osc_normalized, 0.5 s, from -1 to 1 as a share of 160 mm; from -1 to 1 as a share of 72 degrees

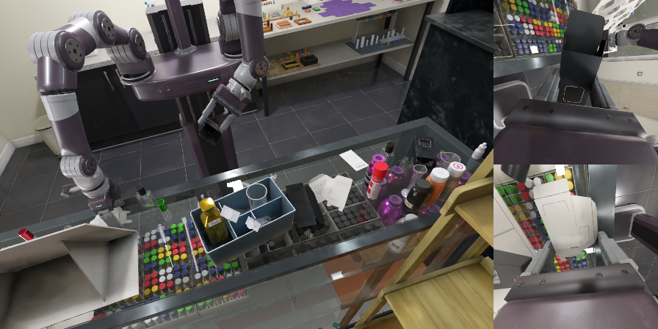R 472 -336 13, -1 0 -100, -100 -1 1, 81. L 384 17 192, 25 -76 -59, -29 -65 71, 55. Base. Camera 1073 14 682, -70 10 -70, 24 96 -11

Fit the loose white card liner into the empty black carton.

[0.000, 0.002, 0.001, -0.002, -0.001, -0.001, -0.57, 0.000, 0.000, 0.000, 0.000, 0.000, 0.000, -0.09, 0.000, 0.000, 0.000]
